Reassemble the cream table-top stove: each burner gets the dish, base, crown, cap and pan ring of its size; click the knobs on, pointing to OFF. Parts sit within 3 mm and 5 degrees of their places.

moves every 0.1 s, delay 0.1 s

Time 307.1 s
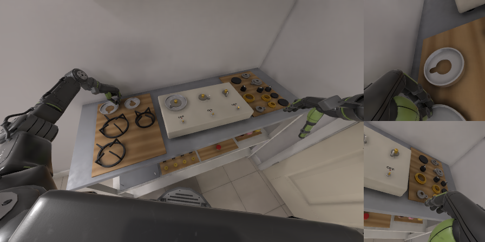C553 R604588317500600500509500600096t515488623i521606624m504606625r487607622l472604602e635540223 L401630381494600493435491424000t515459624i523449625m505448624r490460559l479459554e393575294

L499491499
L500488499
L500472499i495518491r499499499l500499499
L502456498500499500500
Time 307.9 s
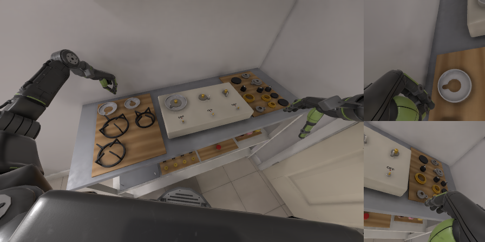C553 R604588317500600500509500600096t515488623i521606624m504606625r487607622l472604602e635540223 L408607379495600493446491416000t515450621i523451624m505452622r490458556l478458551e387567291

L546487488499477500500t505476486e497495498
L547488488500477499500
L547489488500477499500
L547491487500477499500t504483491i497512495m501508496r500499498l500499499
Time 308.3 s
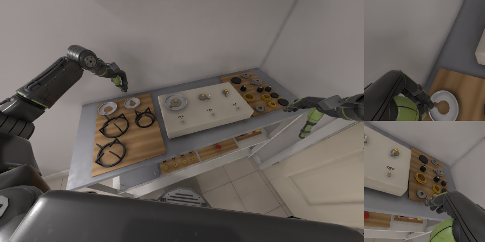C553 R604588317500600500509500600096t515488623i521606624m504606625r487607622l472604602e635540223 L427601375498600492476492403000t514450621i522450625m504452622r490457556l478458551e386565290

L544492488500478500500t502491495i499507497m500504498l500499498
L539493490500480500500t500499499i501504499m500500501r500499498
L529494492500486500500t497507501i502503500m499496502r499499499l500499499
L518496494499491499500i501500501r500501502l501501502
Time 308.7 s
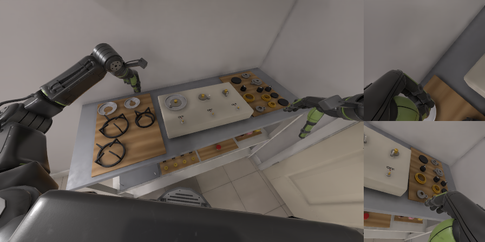C553 R604588317500600500509500600096t515488623i521606624m504606625r487607622l472604602e634540223 L446599371500600492506492401000t515452621i524449626m505451623r490456554l478457549e392567297

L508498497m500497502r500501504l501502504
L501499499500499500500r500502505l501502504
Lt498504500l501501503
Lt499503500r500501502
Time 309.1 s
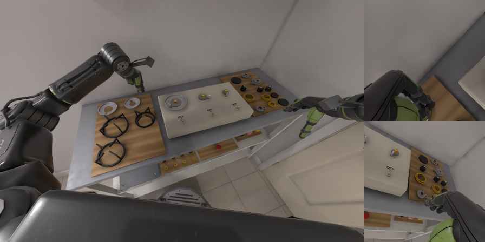C553 R604588317500600500509500600096t515488623i521606624m504606625r487607622l472604602e634540223 L449598370501600492512492401000t515456621i525449626m505449625r490458558l478459553e395567300

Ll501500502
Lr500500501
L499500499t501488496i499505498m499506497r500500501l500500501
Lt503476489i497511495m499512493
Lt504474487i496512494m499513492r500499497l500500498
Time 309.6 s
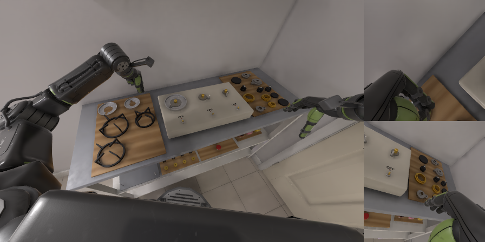C553 R604588317500600500509500600096t515488623i521606624m504606625r487607622l472604602e634540223 L449598370501600492512492401000t514456621i524452625m504450625r490458560l479459555e395567300

Lt503485492i498505497m502507495
Lt501496498i499498501m502502499l500499498
Lt497504501i500495502m498499501r500499498l500499498
L496500499500501500500t498507501i501494502m500498501r500500499l500500499
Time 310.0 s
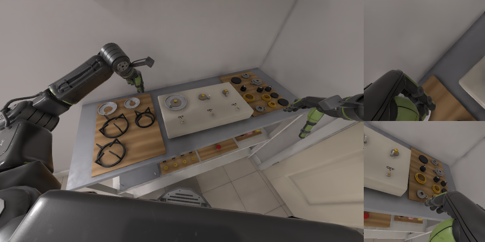C553 R604588317500600500509500600096t515488623i521606624m504606625r487607622l472604602e634540223 L449598370501600492512492401000t515450619i525454624m504451624r490457557l478459553e395567300

L491502499500504500500t498512502i502492503m500493502r500502502l500500502
L482505501500510500500t497518502i503485503m499487502r500504505l501502506
L471509502500516499500t497520503m499485503r500501506l500501504
L462512503500521499500t499512502i500489501m501491501r500500504l501501505
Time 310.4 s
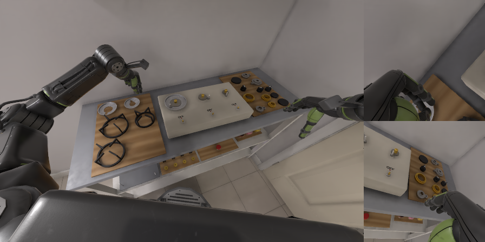C553 R604588317500600500509500600096t515488623i521606624m504606625r487607622l472604602e634540223 L443600370500600491501491400006t513463621i527442627m504441626r490460560l478460556e392567297

L458514502500524500500r500500502l501501503
L457515503500525500500t501501501i498498499m502500499r500500502
L457515503500526500500t502499501r500500502l500500501
L456515503501526500500i499501499r500500502
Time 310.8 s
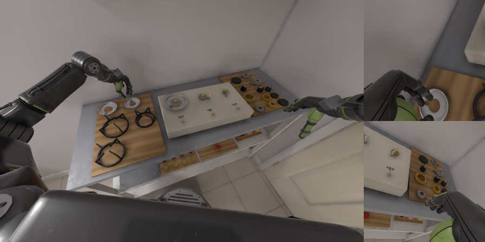C553 R604588317500600500509500600096t515488623i521606624m504606625r487607622l472604602e635540223 L426607372497600491467490406021t513472622i526436627m506436626r490460564l479461559e385567288

L456515503501526500500t501499501r500500502
L458515503500525500500t501499501i499501499
L460513503500523500500
L469510502501519500500t501499501m500501500e508500511
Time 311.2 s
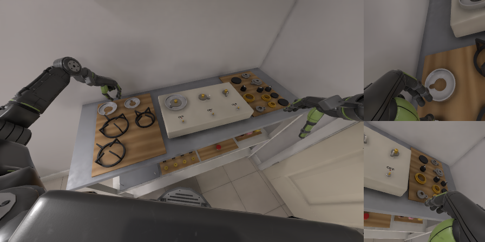C553 R604588318500600500509500600096t515488623i521606624m504606625r487607622l472604602e635540224 L407613373495600493435491425019t514470624i525437626m506436626r490460566l479461559e384568286

L479506501501513500500e507499509
L489503500500508501500e505497506
L496501499500503501500e502499503
L499499499
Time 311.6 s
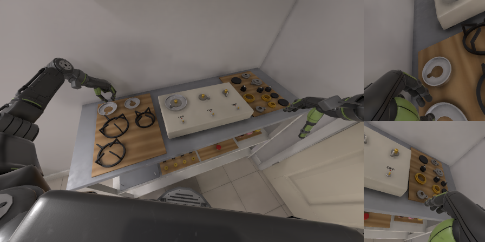C553 R604588317500600500509500600096t515488623i521606624m504606625r487607622l472604602e635540223 L399616374493600494423491437017t515470624i524437626m506437626r490460566l479461559e386568290

hold
hold
L503508504
L506518508
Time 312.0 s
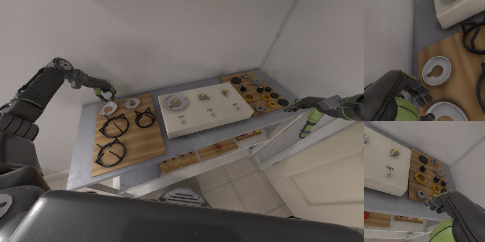C553 R604588317500600500509500600096t515488623i521606624m504606625r487607622l472604602e635540223 L399617374493600494423491436017t515469624i524437626m506437626r490460566l479461559e386568290

L507522509
L505521506
L502520502
L500517500t500495500i500506500m500505500
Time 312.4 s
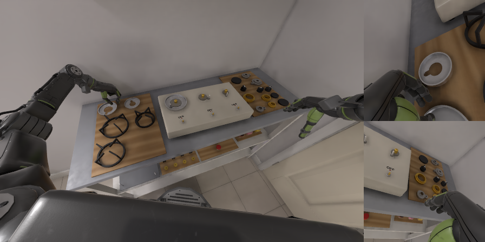C553 R604588317500600500509500600096t515488623i521606624m504606625r487607622l472604602e635540223 L401626378493600494423491437017t515469624i524437626m506437626r490460566l479461559e391571293

L500510499
L500504499t500495500i499507500m500506500
Lt500494500i499507500m500506500
Li500507500m500506500
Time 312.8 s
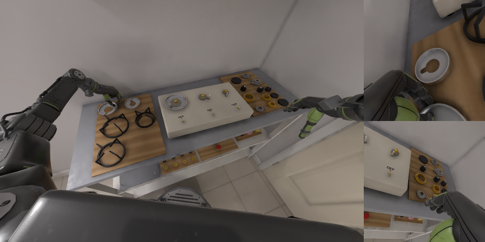C553 R604588318500600500509500600096t515488623i521606624m504606625r487607622l472604602e635540224 L401630378493600495423491436008t515466625i524444626m506443626r490460566l479461559e392573295

Lt500493499m500506499
Lt500491499i500502499m500500499
Lt501490497i498507498m500504498
Lt503478491i496512495m499510494r500500497l500500498
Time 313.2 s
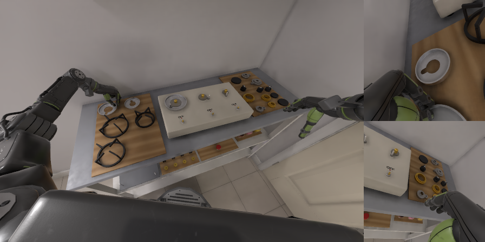C553 R604588318500600500509500600096t515488623i521606624m504606625r487607622l472604602e634540224 L401630378493600495423491436001t515463625i524448626m506446626r490460566l479461559e392573295

Lt505468483i495518491m499516491
Lt505466481i494520490m499516490r500500497l501500497
Lt505467482r500500497
L499501498l501499498
L499500498r500500497l500500498
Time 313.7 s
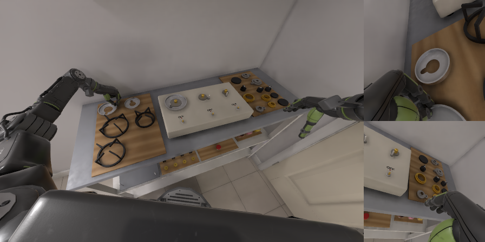C553 R604588318500600500509500600096t515488623i521606624m504606625r487607622l472604602e635540224 L401630378493600495423491436000t515459624i524449626m505449624r490460563l479461557e392573295

L499499498r500500497l500500498
L499497498
L499495498r500499497l500499498
L500494499
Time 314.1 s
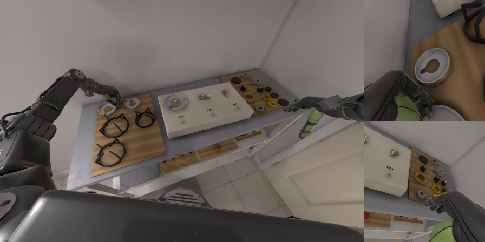C553 R604588317500600500509500600096t515488623i521606624m504606625r487607622l472604602e635540223 L401630378493600494423491436000t514459624i525450626m505449624r491460559l479460554e392573294

L500494499
L500494499r499499499l500499498
L500483499
L501469500
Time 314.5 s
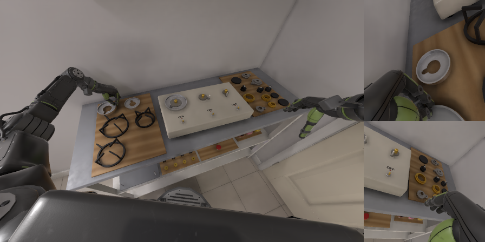C553 R604588317500600500509500600096t515488623i521606624m504606625r487607622l472604602e635540223 L401628377493600494423491436000t514459624i525450626m505449624r490459557l479459552e391573294

L501457499500498500500r500499499
L504454498500496500500
L515463496500489500500
L527475493500482500500e486491486
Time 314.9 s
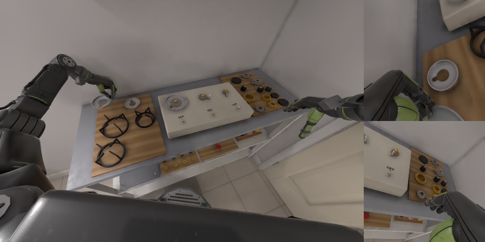C553 R604588317500600500509500600096t515488623i521606624m504606625r487607622l472604602e635540223 L402612377493600494425491434000t514459624i525450625m505449624r490458556l478459551e389567293

L535484491500479500500
L537487491500478500500
L538489492500478499500
L538490492500478499500
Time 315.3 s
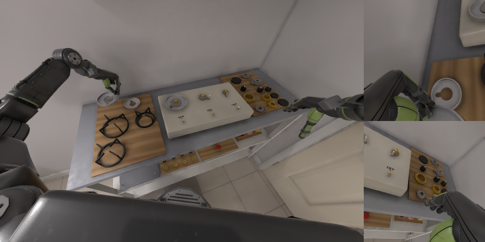C553 R604588317500600500509500600096t515488623i521606624m504606625r487607622l472604602e635540223 L415604375495600493447491416000t514459624i525450625m505449624r490458556l478459551e384565288

L538491492499478500500
L538491492499478500500
L537492492500478499500
L536494491500479499500t505468483i493520490r500499500
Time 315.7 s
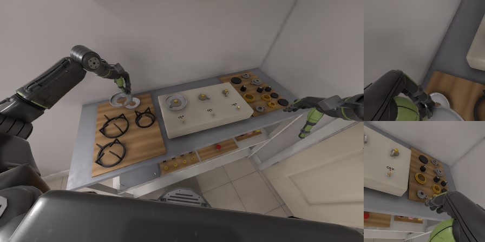C553 R604588317500600500509500600096t515488623i521606624m504606625r487607622l472604602e635540223 L432601372498600491477491403000t514459624i525450625m505449624r490458556l478459551e386565290

L532494492500482500500
L526494494500485500500
L518496495499489500500
L511498496499494500500
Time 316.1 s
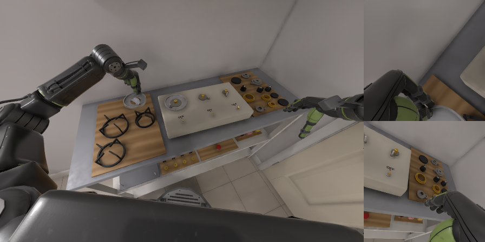C553 R604588317500600500509500600096t515488623i521606624m504606625r487607622l472604602e634540223 L446599369500600492503492400000t514459624i524450626m505449624r490457556l478458551e392566297

hold
L500499499500499500500
hold
hold
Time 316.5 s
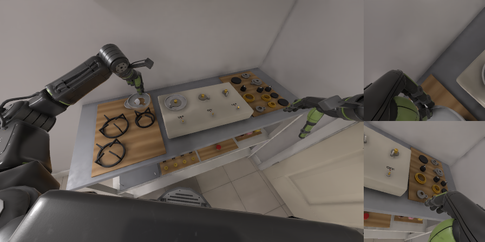C553 R604588317500600500509500600096t515488623i521606624m504606625r487607622l472604602e634540223 L449599368501600491509491401000t514459624i524450626m505449624r490457556l478458551e394566299

hold
B502495500
B507485500
B512474500
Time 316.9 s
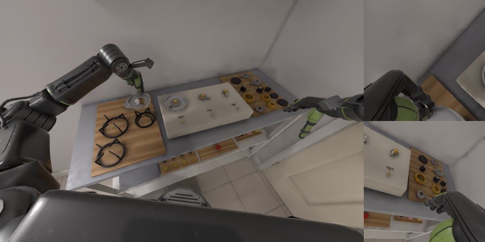C553 R604587318500600500509500600096t515488623i521606624m504606625r487607622l472604602e635540223 L449599368501600491510491401000t514459624i524450626m505449624r490457556l478458551e395566299

B516465500
B520457500
B523450500
B525445500
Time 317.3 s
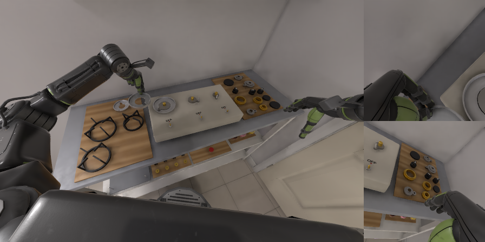C553 R605588318500600500509500600096t515488623i521606624m504606625r487607622l472604602e632539222 L449599368501600491509491401000t514459624i524450626m505449624r490457556l478458551e392566299

B526441499
Li493521489m500515491 B526440499
B526442500
B525445500
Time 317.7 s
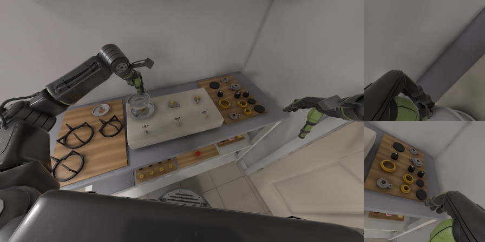C553 R604588317500600500509500600096t515488623i521606624m504606625r487607622l472604602e631540222 L449599368501600491510491401000t514459624i524450626m505449624r490457556l478458551e391566298

B523449500
B520455500
B517463500
B513473500
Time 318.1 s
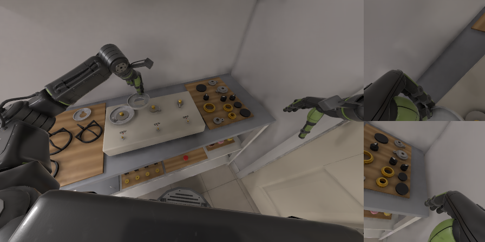C553 R604588317500600500509500600096t515488623i521606624m504606625r487607622l472604602e631540222 L448599368501600491510491401000t514460624i524450625m505449624r490457556l478458551e391566298

B508483500
hold
hold
hold
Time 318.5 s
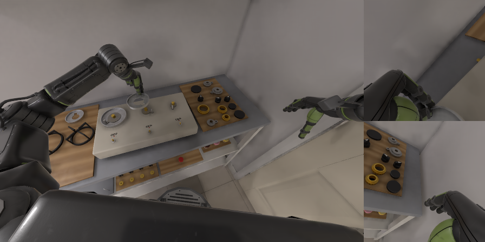C553 R603588317500600500509500600096t515488623i521606624m504606625r487607622l472604602e633540223 L448599368501600491510491401000t514460624i524450625m505449624r490457556l478458551e392566298

hold
hold
hold
hold
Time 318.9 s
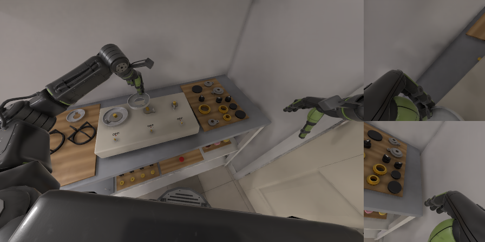C553 R604588317500600500509500600096t515488623i521606624m504606625r487607622l472604602e635540223 L449599368501600491510491401000t514460624i524451625m505449624r490457556l478458551e394566299

hold
hold
Li493522488
L500499499
